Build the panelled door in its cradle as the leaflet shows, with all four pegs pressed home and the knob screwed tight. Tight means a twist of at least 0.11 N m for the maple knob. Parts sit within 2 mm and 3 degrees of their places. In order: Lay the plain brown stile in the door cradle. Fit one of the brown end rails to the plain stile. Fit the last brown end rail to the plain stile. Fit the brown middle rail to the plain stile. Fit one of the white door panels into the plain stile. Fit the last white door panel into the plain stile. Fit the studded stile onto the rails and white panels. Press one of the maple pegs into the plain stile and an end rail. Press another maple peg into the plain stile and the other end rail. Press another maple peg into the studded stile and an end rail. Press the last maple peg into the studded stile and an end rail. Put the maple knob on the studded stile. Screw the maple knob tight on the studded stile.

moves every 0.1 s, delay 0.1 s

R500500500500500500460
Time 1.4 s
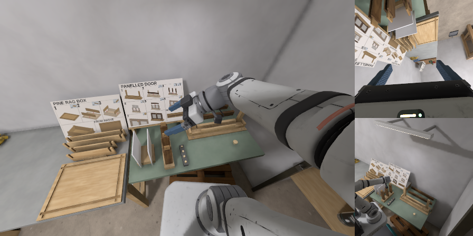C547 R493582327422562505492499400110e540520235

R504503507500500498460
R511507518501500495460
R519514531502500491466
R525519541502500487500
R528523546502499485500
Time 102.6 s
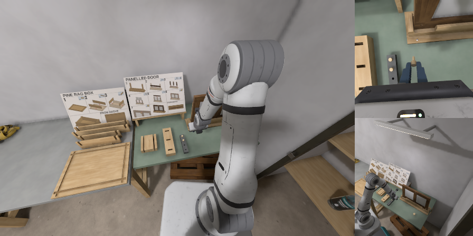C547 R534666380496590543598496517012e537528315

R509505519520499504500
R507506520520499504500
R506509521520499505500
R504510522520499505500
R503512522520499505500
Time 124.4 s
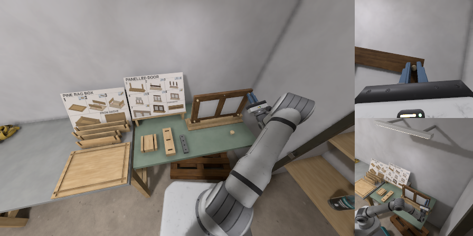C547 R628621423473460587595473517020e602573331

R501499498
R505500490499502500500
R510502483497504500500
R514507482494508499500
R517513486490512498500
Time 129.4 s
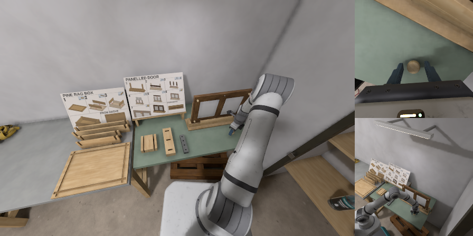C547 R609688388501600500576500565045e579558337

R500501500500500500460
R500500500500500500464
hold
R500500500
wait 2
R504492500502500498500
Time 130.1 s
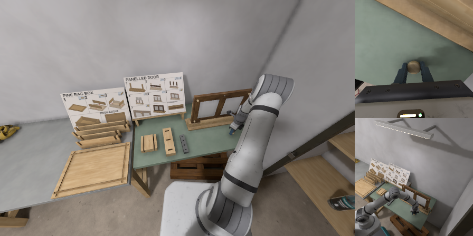C547 R609688388500600500576500565030e579558338

R508483501504501496500
R514476503509501492500
R517474504512501489500
R518472505515500487500
R516470506516499487500
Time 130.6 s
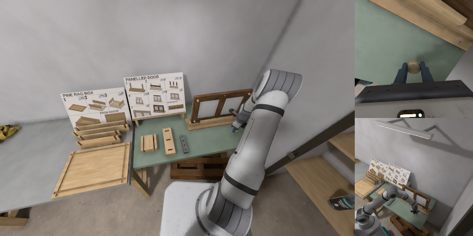C547 R615679389513598513576482563030e576548330

R511468507516497489500
R506468508516495491500
R500469509517493493500
R494471509518492495500
R490471509518491496500
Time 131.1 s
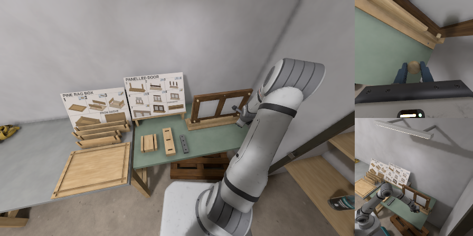C547 R619663393527587542565452558030e572538320

R486472510517491497500
R484474510517490498500
R483475510517490499500
R482475510518490500500
R480475510518490500500
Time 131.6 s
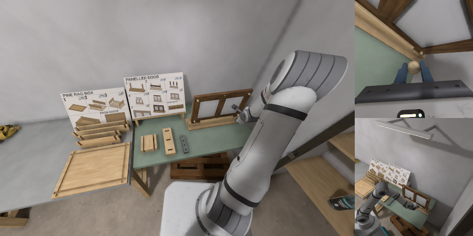C547 R611649398521569569553432551030e570532313

R479476510518490500500
R478476509517490501500
R477477509517490502500
R477477508517490502500
R477477508518490502500
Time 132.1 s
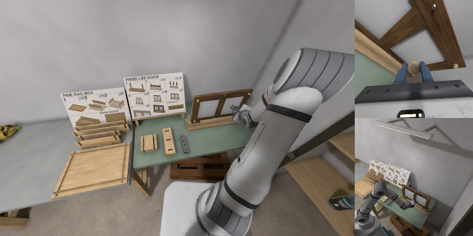C547 R600637403507544589546419536030e569532312

R477477507518490503500
R477476507518490504500
R478476506517491504500
R480477505516492504500
R483480504514493504500
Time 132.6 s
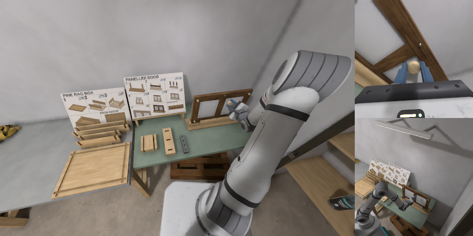C547 R588625407490516598546413518030e571534315

R489485503510495503500
R493490502507496502500
R496494501
R498497500502499500500
hold
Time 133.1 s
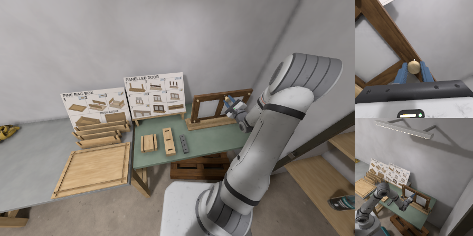C547 R584620408482502598548413510030e572535317

hold
hold
R499500505
R498500509
R497500511
R498500509
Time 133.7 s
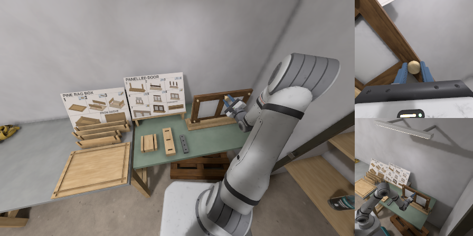C547 R583620410482501598548413510030e571536318

R498499506
R499499504499500504500
R499500502496500523500
R500500502492500543500
R500500502490500554500
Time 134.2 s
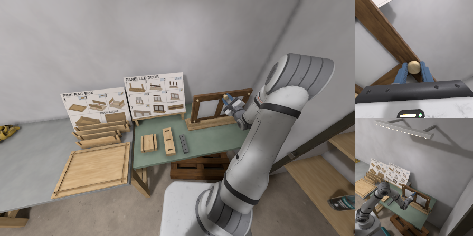C547 R583619413482501598565425512030e571536319

R500500502489500557500
R499500502489500558500
R499500502489500558500
R499500502489500557500
R499500501489500557500
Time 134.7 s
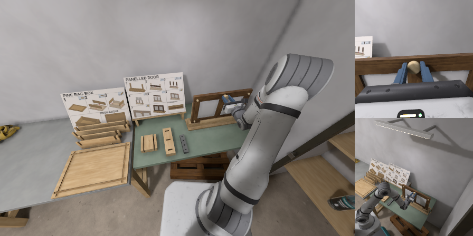C547 R583619413482501598597516517030e571536319

R499500501489500558500
R498500501489500558500
R498500501489500557500
R499500501489500557500
R499500501489500558500
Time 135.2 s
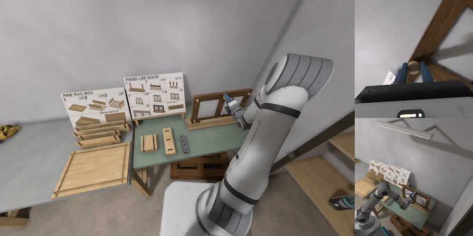C547 R583619413483501598538592506030e570536319

R499500501489500558500
R499499501490500557500
R499499501490500557500
R499499501490500558500
R499499501490500554500
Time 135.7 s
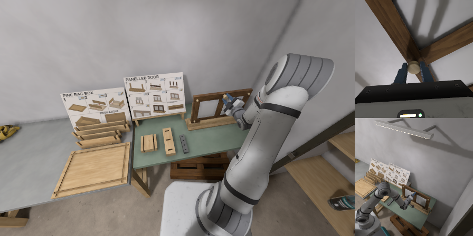C547 R583620413482502598442581488030e571536319

R499499501494500535500
hold
R500498501500500503500
hold
hold
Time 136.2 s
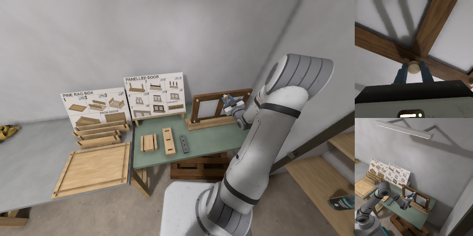C547 R583620413482502598415549483030e571536319

R500499501501500500514
R500499501501500500508
hold
hold
R500500500501500496500
R500500500505500478500
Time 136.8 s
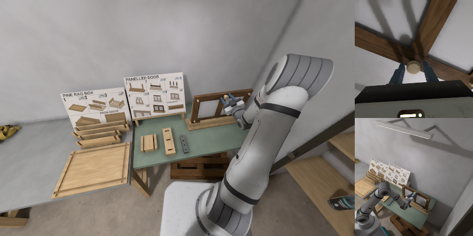C547 R583619413482501598415550484044e571537319

R500500500509500457500
R500500500511500445500
R500499499511500442500
R500499499511500442500
R500500500512500443500
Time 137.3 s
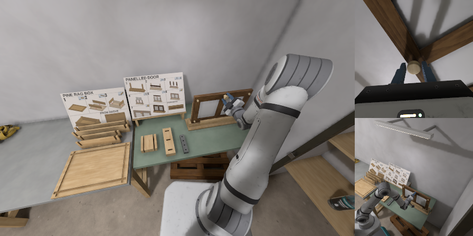C547 R583619413482501598478597495038e571536319

R500500500512500443500
R500500500511500442500
R500499500511500442500
R500500500511500442500
R500500500511500442500
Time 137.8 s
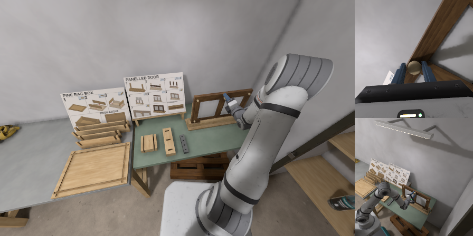C547 R583619413482501598571569512038e571537319

R500500500511500443500
R499500499511500443500
R500500500511500442500
R500500500511500442500
R500499500511499442500
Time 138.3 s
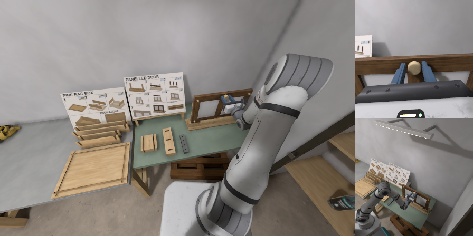C547 R583619413482501598595473517038e571536319

R500500500511499443500
R500500500512500443500
R500500500512500442500
R500500500512500442500
R500499499511500442500
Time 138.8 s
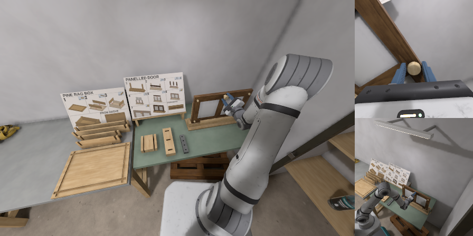C547 R583619413482501598526404506038e571537319

R500500499511500443500
R500499500512500443500
R500500500512500442500
R500500500511500442500
R500500500511500442500
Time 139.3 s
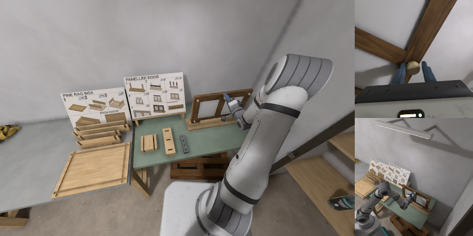C547 R583620413482501598431428488038e570536319

R500499500511499443500
R500500500511499447462
R500500500507500466500
R500500500502500488500
R500500500500500502500
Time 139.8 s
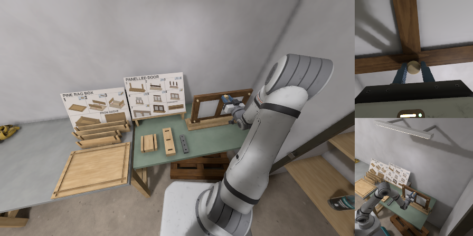C547 R583619413482501598402502482031e571536319

R500500499499500508500
R500500500495500525500
R499499500491500544500
R499500500489500555500
R500500500489500557500
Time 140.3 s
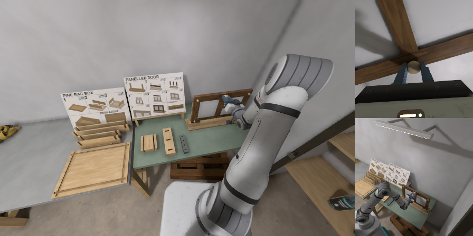C547 R583619413482501598410459484030e571537319

R500500500489500557500
R500500500488500557500
R499499499488500557500
R500499499489500557500
R500500500489500557500
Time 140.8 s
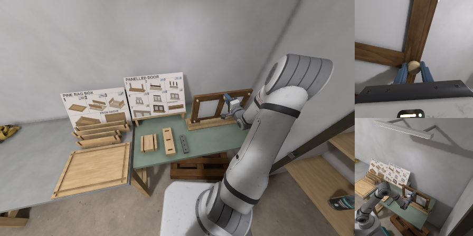C547 R583619413482501598488401499030e571537319

R500499500489500557500
R500499500488500557500
R500499500489500557500
R500499500489500557500
R500499500489500557500
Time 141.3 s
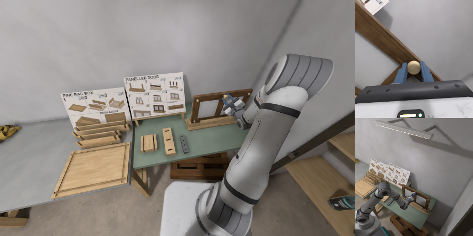C547 R583620413482501598577438515030e571537319

R500499499489500557500
R500499499489500557500
R500499499489500557500
R500499500489500557500
R499499500489501557500
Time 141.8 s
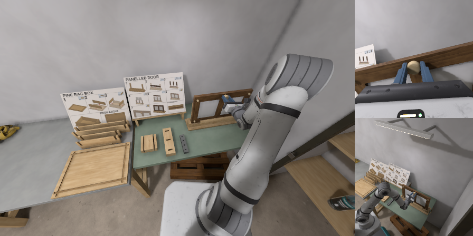C547 R583620413482501598592535517030e571537319

R499499500489500557500
R500499499489500557500
R501499499489500558500
R500499500489501558500
R499499500489501557500
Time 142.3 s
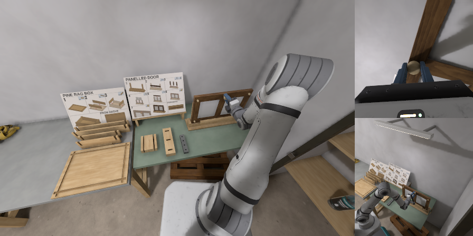C547 R583620413482501598518598502030e570536319

R500499500490500557500
R500499499490500557500
R500499500489500557500
R500499499490500553500
R500499499494500535500
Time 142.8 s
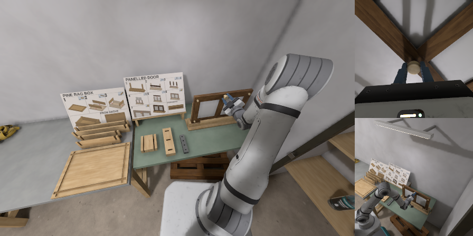C547 R583619413482501598427567486030e571536319

hold
R500500500499500503500
hold
R499500500500500500500
hold
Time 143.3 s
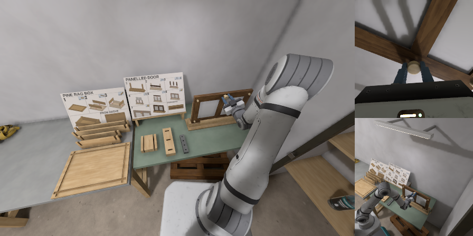C547 R583619413482501598414549484030e571537319

hold
R500500499
hold
hold
R500499499
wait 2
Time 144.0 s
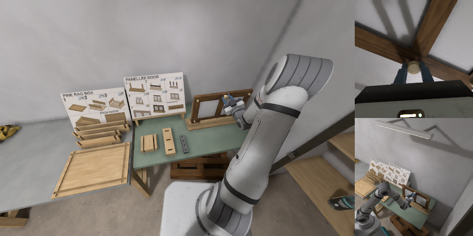C547 R583619413482501598415549484030e571536319

R500500499
hold
R500500499500500500515
R499500500500500500507
hold
hold
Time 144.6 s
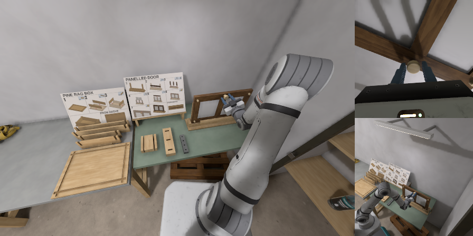C547 R583620413482501598415549484037e571537319

R500499500502500488500
R500499499507500466500
R500500499510500449500
R501500500511500443500
R500500500511500443500
